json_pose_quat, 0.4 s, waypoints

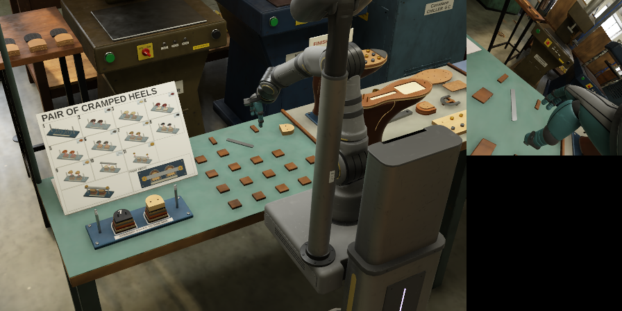R 490 44 126, 0 0 -100, 98 -18 0, 58, tips 13 4 105, 18 75 105, 3 74 105. Base. Camera -924 786 1133, 74 -34 -59, -43 -90 -2
{"arm": {"position": [0.490, 0.044, 0.126], "rotation": [0.002, -0.768, -0.641, 0.000], "gripper": 0.058, "thumb": [0.013, 0.004, 0.105], "index": [0.018, 0.075, 0.105], "middle": [0.003, 0.074, 0.105]}, "base": [0.000, 0.000, 0.000]}

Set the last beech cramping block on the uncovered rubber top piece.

{"arm": {"position": [0.532, -0.053, 0.106], "rotation": [0.000, -0.784, -0.621, 0.001], "thumb": [0.012, 0.004, 0.104]}, "base": [0.000, 0.001, 0.000]}
